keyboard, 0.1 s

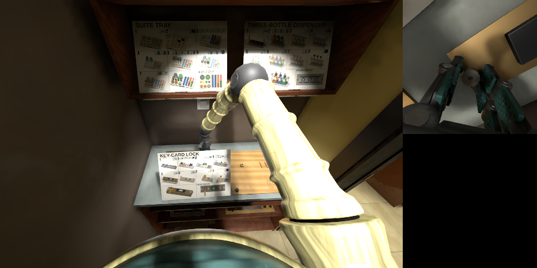R 27 779 690, 0 100 0, -69 0 72, 32. Base. Camera 843, 0 65 76, 100 0 0

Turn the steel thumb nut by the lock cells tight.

> q12
